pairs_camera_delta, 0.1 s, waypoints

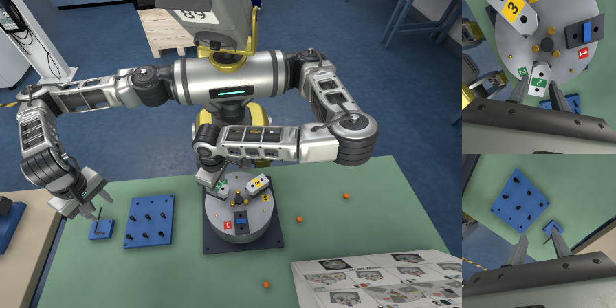R -352 145 629, 6 58 81, -50 72 -48, 47. L -40 91 694, 5 58 81, -43 75 -51, 42. Base. Camera 757, -6 -58 -81

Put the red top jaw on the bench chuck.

R: position x=+26 y=+41 z=-20 rotation rx=+0.2 ry=+2.6 rz=+4.1 | L: position x=+19 y=-11 z=-15 rotation rx=-0.1 ry=+0.4 rz=-0.3 | base forward=+0 left=+0 turn_left=+0.0
